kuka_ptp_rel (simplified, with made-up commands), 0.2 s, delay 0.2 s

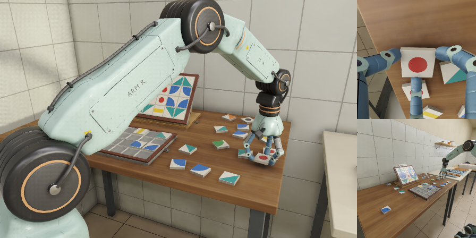R joints 10 43 72 3 55 -80, 590 -107 30, 2 1 -100, 37 93 1, 51, tips 0 -32 146, 32 19 146, -27 15 146. Torso joints 237. Base. Camera -171 -405 471, 70 61 -37, 65 -76 -1

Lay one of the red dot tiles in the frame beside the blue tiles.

PTP_REL {A1 -4.86, A2 -3.79, A3 6.98, A4 -1.21, A5 -3.24, A6 4.59}
GRIP(35.7)
